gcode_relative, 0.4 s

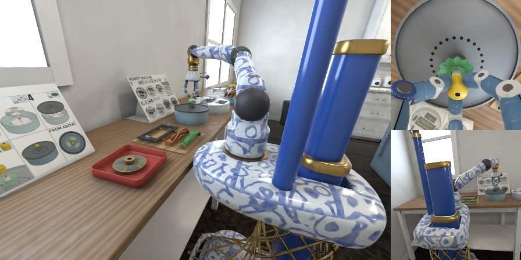R 456 -421 164, 0 0 -100, 0 100 0, 17, tips 0 -14 146, 15 8 146, -16 9 146. Base. Camera 12 592 360, 35 -86 -36, -92 -39 4

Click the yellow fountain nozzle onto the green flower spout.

G91 G1 X0.1 Y-0.6 Z-3.9 A0.3 B-0.7 C0.0 S2.1
M100 (middle) 0.3 1.1 -0.1
